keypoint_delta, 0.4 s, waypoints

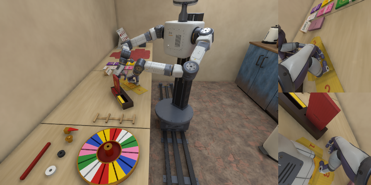R -162 493 941, 12 99 9, -78 15 -61, 37, tips 15 11 112, 15 82 114, 6 43 74, -10 40 66, -22 39 59. L -53 524 934, 2 100 -4, 62 -4 -79, 0, tips 18 -37 103, 19 -59 102, 6 -43 71, -10 -40 63, -21 -40 57. Base. Camera 525, -2 54 84, 100 4 0

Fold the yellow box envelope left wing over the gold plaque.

R490503491505496506513500512t500500500m500500499r500500499l500500500 L501512497514499488498501508t499509504i498490509m500500502r500500501l500500501 B500500500
